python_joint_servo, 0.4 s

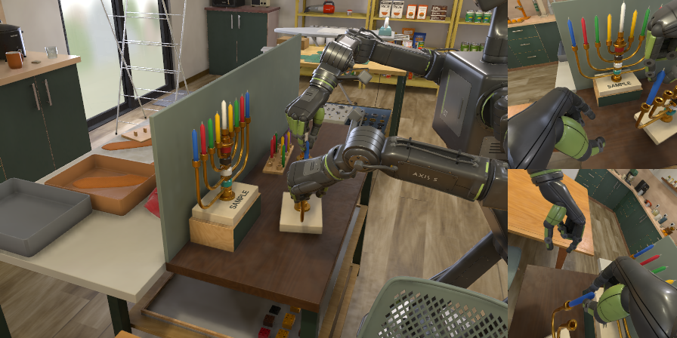R joints 104 -4 -90 71 -97 61 -144, 505 192 1123, 1 2 -100, 71 70 2, 1, tips 15 35 124, 16 56 125, 7 45 62, -10 43 56, -22 42 50. L joints 76 76 -70 94 109 -56 13, 504 328 1071, -9 -50 -86, -99 17 0, 20, tips 15 -23 124, 15 -71 126, 7 -43 74, -10 -40 66, -22 -39 60. Torso joints 456. Base. Camera 570 1166 1542, 6 -89 -45, -100 -6 0
right.servo_j([1.821, -0.066, -1.564, 1.245, -1.695, 1.067, -2.514])
right.gripper.move(0.001)
right.move_thumb(0.015, 0.035, 0.124)
right.move_index(0.016, 0.056, 0.125)
right.move_middle(0.007, 0.045, 0.062)
right.move_ring(-0.010, 0.043, 0.056)
right.move_little(-0.022, 0.042, 0.050)
left.servo_j([1.334, 1.323, -1.217, 1.647, 1.911, -0.979, 0.222])
left.gripper.move(0.020)
left.move_thumb(0.015, -0.023, 0.124)
left.move_index(0.015, -0.071, 0.126)
left.move_middle(0.007, -0.043, 0.074)
left.move_ring(-0.010, -0.040, 0.066)
left.move_little(-0.022, -0.039, 0.060)
torso.move(0.456)
base.move(0.000, 0.000, 0.000)

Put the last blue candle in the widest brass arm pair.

right.servo_j([1.812, -0.063, -1.579, 1.262, -1.720, 1.050, -2.496])
right.gripper.move(0.000)
right.move_thumb(0.016, 0.046, 0.120)
right.move_index(0.017, 0.046, 0.121)
right.move_ring(-0.011, 0.043, 0.055)
right.move_little(-0.021, 0.041, 0.051)
left.gripper.move(0.019)
left.move_index(0.015, -0.071, 0.125)
left.move_middle(0.007, -0.044, 0.074)
left.move_ring(-0.010, -0.040, 0.065)
left.move_little(-0.021, -0.039, 0.060)
